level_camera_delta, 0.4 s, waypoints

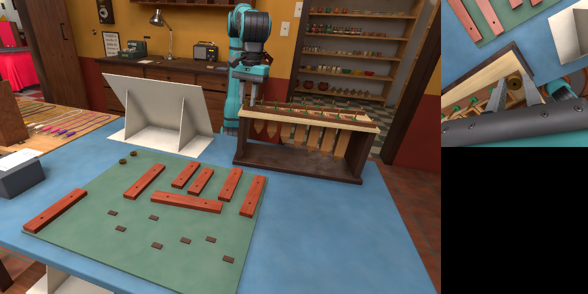R 102 239 790, 0 100 0, -84 0 54, 29. Base. Camera 1248, 2 47 88, 100 -4 0

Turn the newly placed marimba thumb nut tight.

R500500500500499500494
